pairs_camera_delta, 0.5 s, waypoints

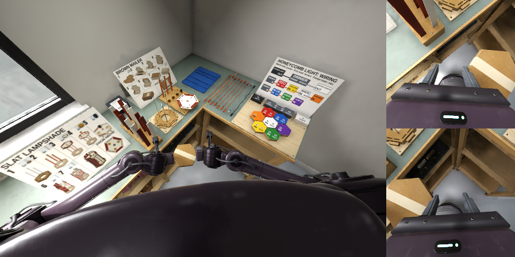R 63 126 682, -5 10 99, 99 -11 6, 58. L -147 148 666, -6 11 99, 99 -11 7, 59. Base. Head -8 58. Camera 788, 0 -53 -85

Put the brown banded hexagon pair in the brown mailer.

R: position x=-1 y=+0 z=-1 rotation rx=+0.0 ry=-0.6 rz=+0.0 grip=+1 | L: position x=+4 y=-1 z=-1 rotation rx=+0.1 ry=+0.6 rz=-0.1 grip=+11 | base forward=-1 left=+5 turn_left=+0.3 | head pan=-0.1 tilt=+0.0
